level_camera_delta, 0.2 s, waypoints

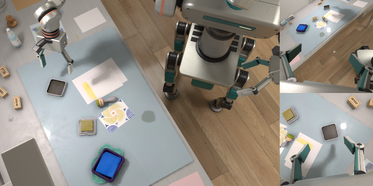R -344 1235 641, -7 95 -32, -96 2 27, 109. L 372 1081 512, -76 65 1, 32 36 88, 144. Camera 1372, 0 92 39, 100 -1 0

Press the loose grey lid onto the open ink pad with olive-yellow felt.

R486541487499494503500 L500500500500500500500
